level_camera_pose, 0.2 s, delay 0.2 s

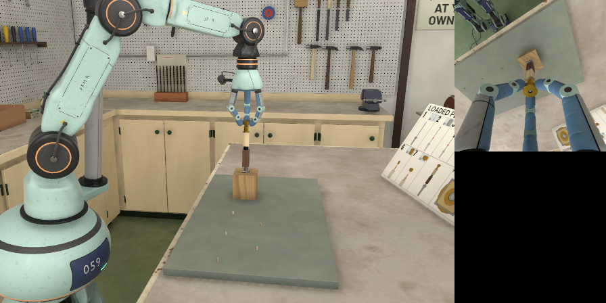R 55 225 1150, 0 100 -1, 91 1 41, 20, tips 0 -19 146, 16 8 145, -16 9 146. Base. Camera 1397, 0 27 96, 100 0 0
R514556537500600499591501541020t500500500i500500500m500500500 B500500500

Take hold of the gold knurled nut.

R514556537500600499591500460005t500507498i491496496m508495495
